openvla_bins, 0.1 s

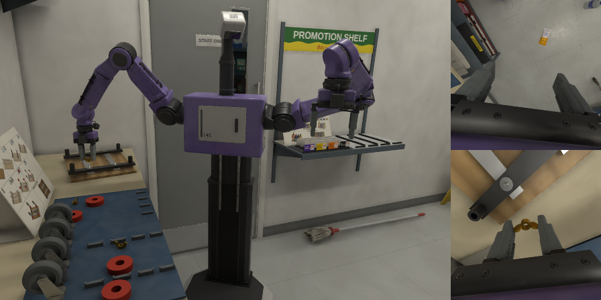R -629 35 1438, -1 96 27, 100 1 2, 38. L 304 -48 894, -2 96 27, 98 8 -20, 94. Base. Camera 550, 2 -96 -27

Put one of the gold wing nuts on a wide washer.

125 127 136 128 128 128 77 128 128 128 128 128 128 255 128 128 128
